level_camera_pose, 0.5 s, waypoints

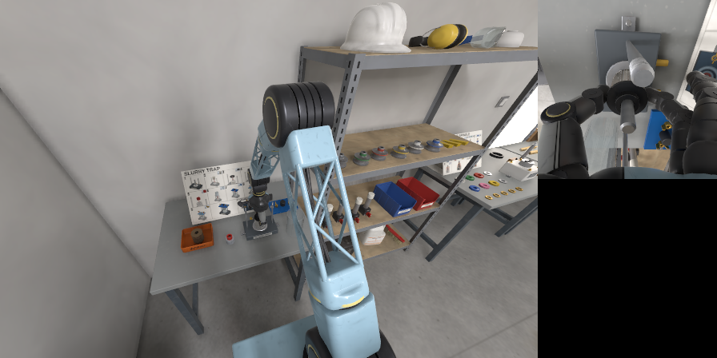R -47 767 662, -1 100 2, -29 -3 96, 47, tips 0 -37 176, 30 94 176, 0 34 178, -30 95 176. Camera 1657, 0 61 79, 100 0 0
R488692415499600502471497596047t500500500i500500500m500500500r500500500

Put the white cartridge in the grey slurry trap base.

R488693415499600503471497596052t500497500m500502500
